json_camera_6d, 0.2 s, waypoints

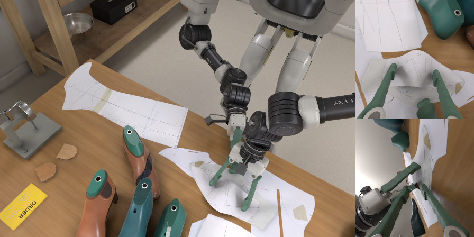R 179 152 955, -9 92 -39, 3 39 92, 33. L 156 225 926, -31 82 49, -74 -53 42, 104. Camera 886, 0 -62 -79
{"right": {"position": [0.179, 0.152, 0.955], "rotation": [-0.995, -0.076, 0.065, 0.030, 0.392, 0.920], "gripper": 0.033}, "left": {"position": [0.156, 0.225, 0.926], "rotation": [-0.596, 0.236, -0.767, -0.742, -0.525, 0.416], "gripper": 0.104}}

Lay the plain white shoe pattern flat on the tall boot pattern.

{"right": {"position": [0.178, 0.152, 0.955], "rotation": [-0.995, -0.075, 0.065, 0.030, 0.391, 0.920], "gripper": 0.033}, "left": {"position": [0.157, 0.228, 0.930], "rotation": [-0.598, 0.239, -0.765, -0.742, -0.525, 0.416], "gripper": 0.103}}
